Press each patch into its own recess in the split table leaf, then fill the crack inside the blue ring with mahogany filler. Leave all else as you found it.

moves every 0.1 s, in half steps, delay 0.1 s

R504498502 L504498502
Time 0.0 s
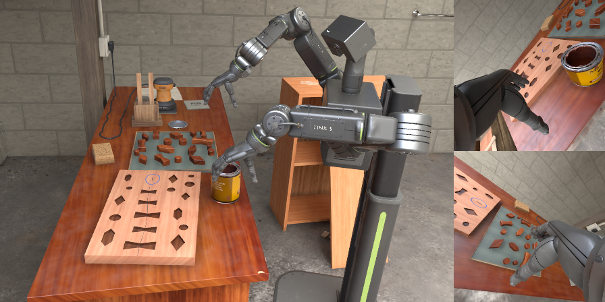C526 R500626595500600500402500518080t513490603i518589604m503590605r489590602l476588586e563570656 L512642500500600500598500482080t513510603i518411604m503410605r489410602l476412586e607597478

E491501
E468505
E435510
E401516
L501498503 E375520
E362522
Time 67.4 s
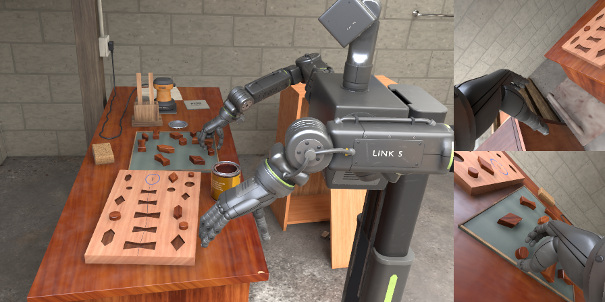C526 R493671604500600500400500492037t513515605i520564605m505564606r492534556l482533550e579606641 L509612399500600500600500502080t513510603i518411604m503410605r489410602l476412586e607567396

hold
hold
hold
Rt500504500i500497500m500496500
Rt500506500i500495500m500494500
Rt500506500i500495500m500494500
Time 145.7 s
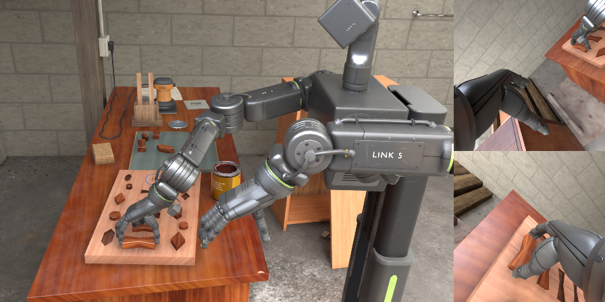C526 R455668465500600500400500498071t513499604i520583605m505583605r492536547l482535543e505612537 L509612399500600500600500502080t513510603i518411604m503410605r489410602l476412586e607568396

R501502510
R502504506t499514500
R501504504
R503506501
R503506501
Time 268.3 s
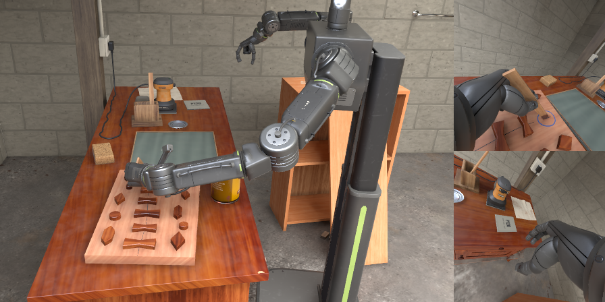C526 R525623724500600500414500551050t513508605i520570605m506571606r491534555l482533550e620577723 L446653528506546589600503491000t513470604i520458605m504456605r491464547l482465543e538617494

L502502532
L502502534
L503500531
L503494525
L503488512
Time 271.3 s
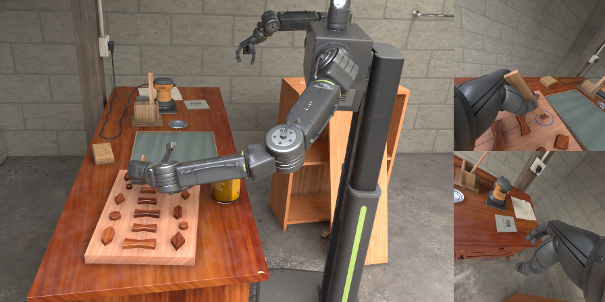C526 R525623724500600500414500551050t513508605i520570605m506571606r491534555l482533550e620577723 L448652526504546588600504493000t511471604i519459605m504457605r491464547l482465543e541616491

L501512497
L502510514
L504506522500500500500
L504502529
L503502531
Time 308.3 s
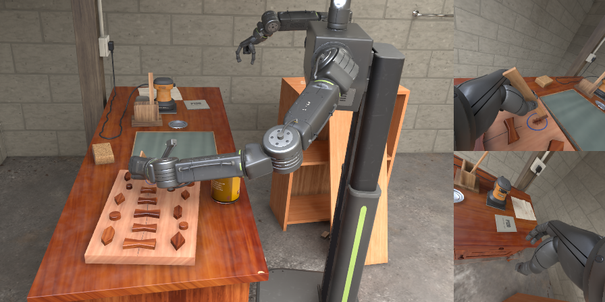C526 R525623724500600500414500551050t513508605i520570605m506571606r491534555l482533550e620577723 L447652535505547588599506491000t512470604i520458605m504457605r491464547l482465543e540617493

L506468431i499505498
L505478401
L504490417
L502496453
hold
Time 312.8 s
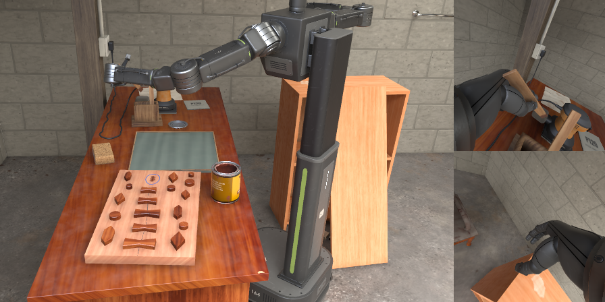C526 R573623818500600500450500587050t513508605i520570605m506571606r491534555l482533550e656577771 L406632679547547575582507444000t512470604i520459605m504456605r491464547l482465543e471607603

hold
hold
L501482506496504502500
L499458514492508504500
L500436527484516508500
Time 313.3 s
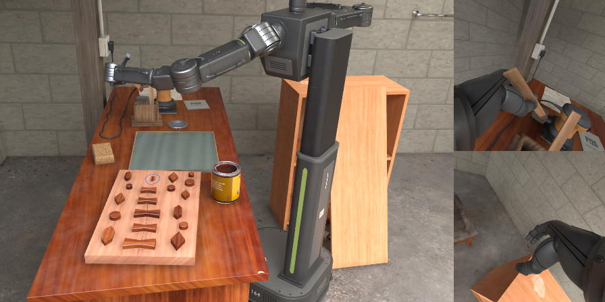C526 R573623818500600500450500587050t513508605i520570605m506571606r491534555l482533550e656577771 L405631679548548573582506443000t512470604i520458605m504456605r491464547l482465543e471607603

L501428536478524514500
L505442538474530516500
L507464535471532516500
L511484530471532516500
L514494525470532518500
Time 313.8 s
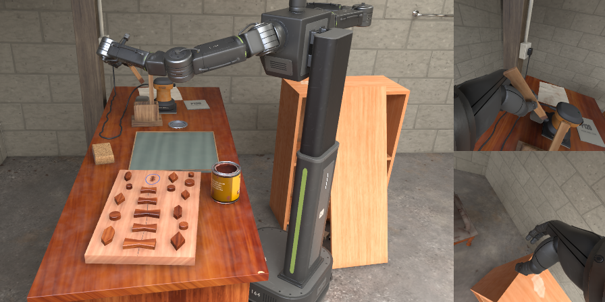C526 R573623818500600500450500587050t513508605i520570605m506571606r491534555l482533550e656577771 L406620687555566551567501426000t512470604i520458606m504456605r491464547l482465543e463599614

L515500523470532518500e478468551
L517502525471532516500e479460549
L517504525471532516500e483456547
L517504525470532518500e482450549
L515504523470532518500e484452553
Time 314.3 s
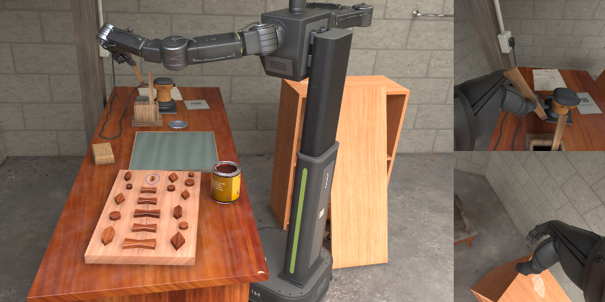C526 R573623818500600500450500587050t513508605i520570605m506571606r491534555l482533550e656577771 L409622691555581521548491413000t512470604i520458606m504456605r491464547l482465543e459591624

L517502525470532518500e486452554
L517502525471532516500e491450553
Re500498500 L518504526471532516500e495444555
L518504520470532518500e497444555
L518506516470532518500e500452552
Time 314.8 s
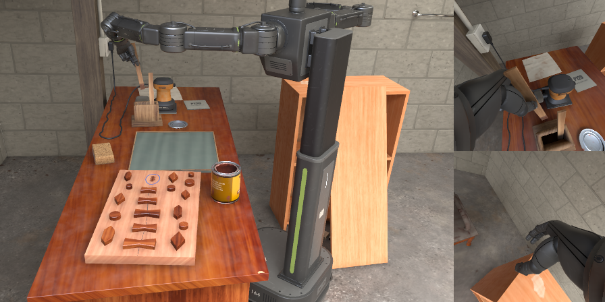C526 R573623818500600500450500587050t513508605i520570605m506571606r491534555l482533550e656578770 L412623696547588493530477407000t512470604i520458606m504456605r491464547l482465543e457582633

L517508493474526516500e501462523
L516512467482520512500e503468490
L515514449491512506500e503476465
L510512445496506502500e504486461
L507508460i498508497e503496472
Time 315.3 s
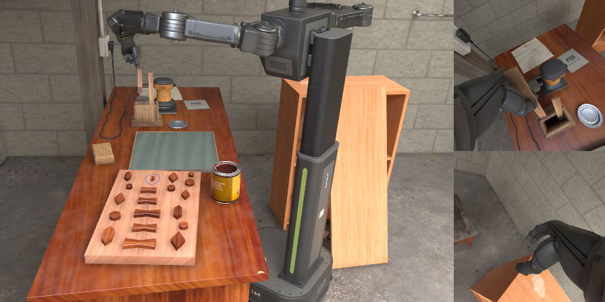C526 R573623818500600500450500587050t513508605i520570605m506571606r491534555l482533550e656577770 L415626691536589473517465408000t512470604i520458606m504456605r491464547l482465543e458573635

Le499506487
hold
hold
hold
L502500497500498500500
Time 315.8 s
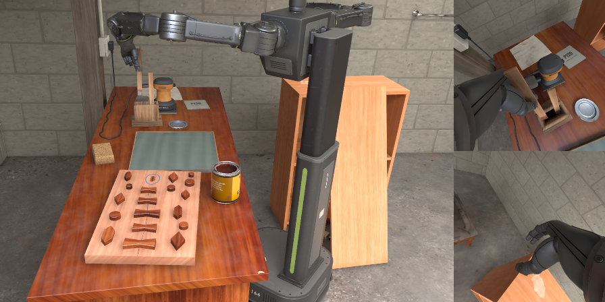C526 R573623818500600500450500587050t513508605i520570605m506571606r491534555l482533550e656577771 L415627688536589472517464408000t512470604i520458605m504456605r491464547l482465543e458573631

L503504492500490503500
L503508490500480507500
L503512490499474509500
L503518490499472509500
L504534488500480507500
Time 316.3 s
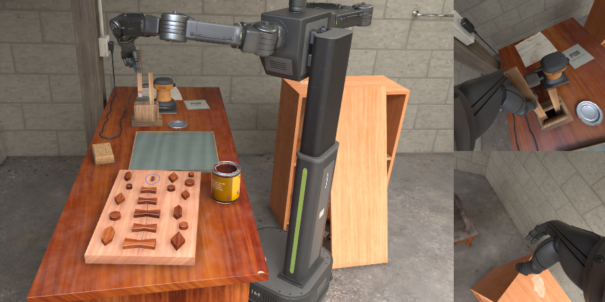C526 R573623818500600500450500587050t513508605i520570605m506571606r491534555l482533550e656577770 L415628687536590476528465411000t512470604i520458605m504456605r491464547l482465543e459573627

L505552484e504510481
L503568482
L500574483
L499568484
L499558487
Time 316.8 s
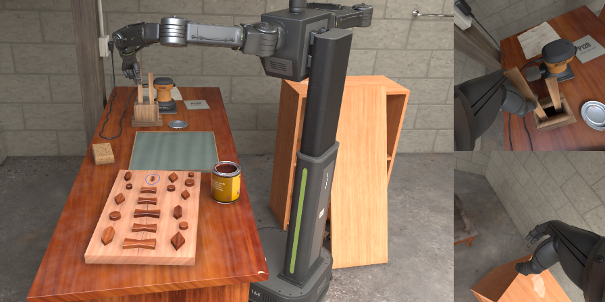C526 R573623818500600500450500587050t513508605i520570605m506571606r491534555l482533550e656578771 L416641684535591478535465413000t512470604i520458605m504456605r491464547l482465543e459576623

L501542488
L503528492
L502514494
L502506497
hold
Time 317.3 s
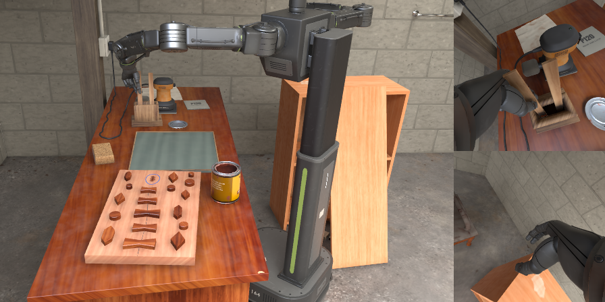C526 R573623818500600500450500587050t513508605i520570605m506571606r491534555l482533550e656578770 L415649682535591478535465413000t512470604i520458605m504456605r491464547l482465543e459580623

hold
hold
Lt501492497i499504498m500504498
Lt499500500i500499500m500501500
Lt500501500m500499500
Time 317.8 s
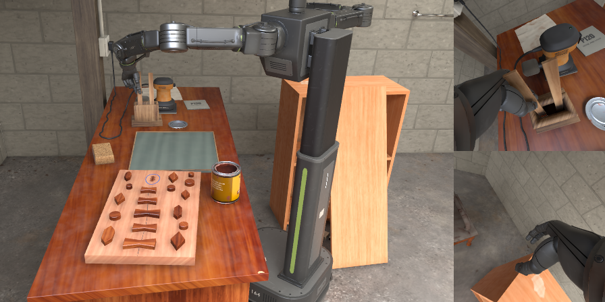C526 R573623818500600500450500587050t513508605i520570605m506571606r491534555l482533550e656578770 L415649682535591478535465413001t512471604i520459605m504456605r491464547l482465543e459580623

Li500497501m500498500
Lt501501500i500496501m500497500
Lt501501500i501492502m500497500
Lt501508500i500485499m500491500r500500501l500501503
Lt501510500i500484500m500489500r500503503
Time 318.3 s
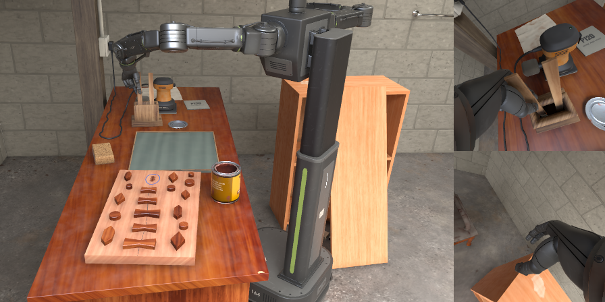C526 R573623818500600500450500587050t513508605i520570605m506571606r491534555l482533550e656578770 L415649682535591478535465413007t512474604i519455606m504453605r491464547l482465543e459580623

Lt500506500i500490499m501491500r500502505l501502505
Lt500501500i501495499r500501503l500500503
Lt500498500r500500502l501502503
Li500499500r500500502l500501502
L496490499l501501502
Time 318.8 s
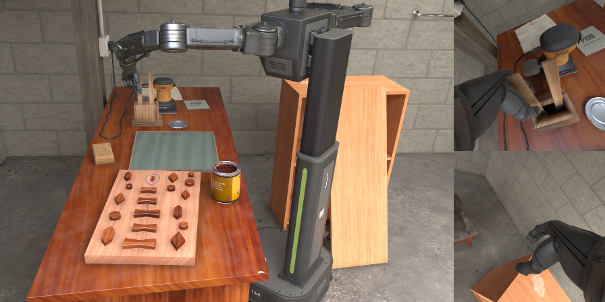C526 R573623818500600500450500587050t513508605i520570605m506571606r491534555l482533550e656578770 L415649682535591478535465413025t512480604i520442605m505442605r492466553l482467549e459580623

L483474500r500500502
L469452502r500500502
L458434504
L455422504
L460418503e496470546
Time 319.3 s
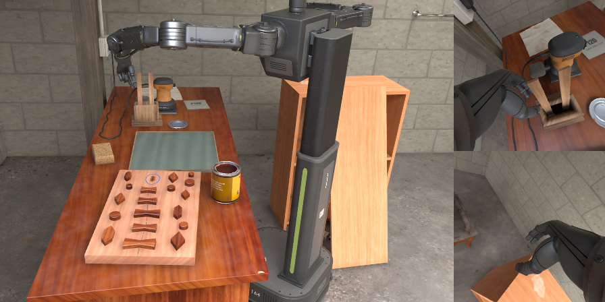C526 R573623818500600500450500587050t513508605i520570605m506571606r491534555l482533550e656578770 L409639683535591478535465413025t512479604i520442606m505442605r492466555l482467550e458578628

L469424502e496472544
L477440501
L487458501
hold
hold
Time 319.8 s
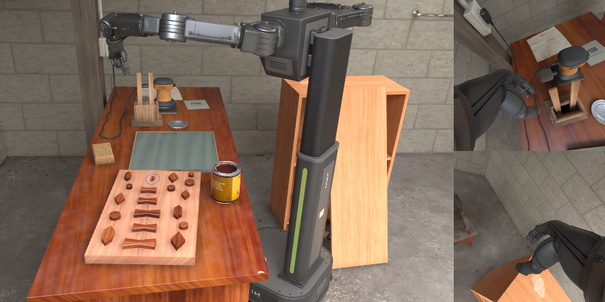C526 R573623818500600500450500587050t513508605i520570605m506571606r491534555l482533550e656577770 L404627684535591478535466413025t512479604i520442606m505442605r492466555l482467550e458574634

L500498497
hold
hold
hold
hold
